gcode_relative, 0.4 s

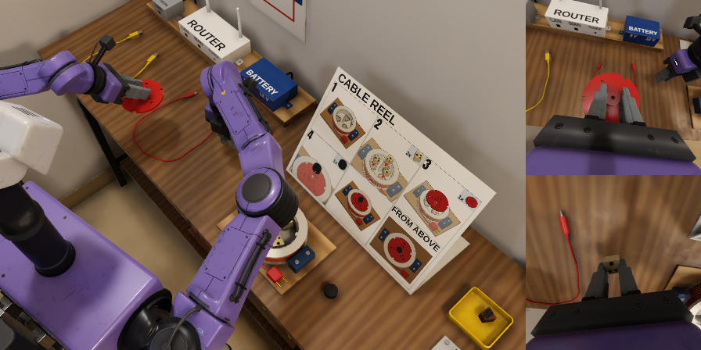R 547 53 54, 0 0 -100, 12 -99 0, 23. L 474 256 178, 67 -17 -72, -24 -97 0, 25. Camera -13 -525 1089, 42 36 -83, 60 -80 -4

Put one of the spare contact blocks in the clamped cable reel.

T1 G91 G1 X-38.4 Y-59.8 Z38.2 A0.8 B-0.1 C28.1 S0.0
T2 G91 G1 X0.0 Y0.0 Z0.0 A0.0 B0.0 C0.0 S0.3
